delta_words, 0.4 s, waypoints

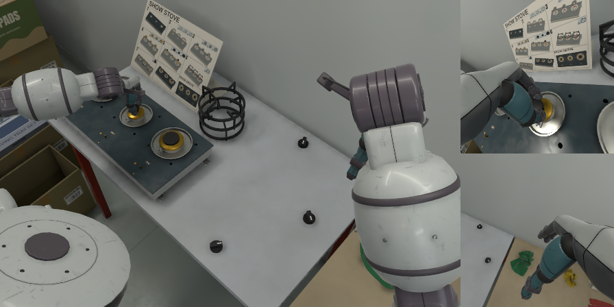R 286 601 486, 0 100 0, 77 0 63, 119, tips 21 -14 152, 30 130 154, 6 130 155. L -330 1052 1057, 0 100 5, -5 5 -100, 25, tips 22 -31 154, 30 -76 156, 6 -78 154. Base. Camera 1183, 1 78 62, 100 -1 0

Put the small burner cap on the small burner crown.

R right 0t500500500i500500500 L down 4 away 2 tipnear 1 close 15t502486497i499510497m500502499 B500500500
